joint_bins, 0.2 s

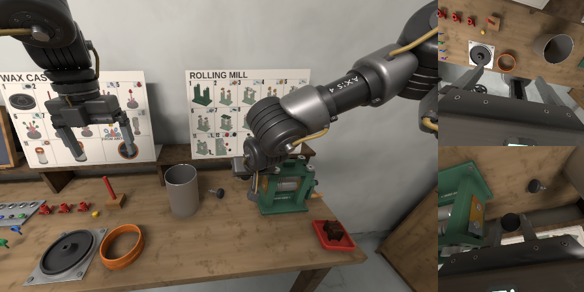R joints 130 15 -120 124 -63 -11 15, 543 -136 137, 57 -1 -82, 1 100 0, 36. L joints 148 22 -126 97 -76 51 154, 486 227 292, 0 0 -100, 0 -100 0, 110. Torso joints 599. Base. Camera 139 -8 498, 85 -8 -52, -10 -100 0

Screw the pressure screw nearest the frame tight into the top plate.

138 147 137 116 134 163 78 59 128 128 128 128 128 128 128 255 128 128 128 128
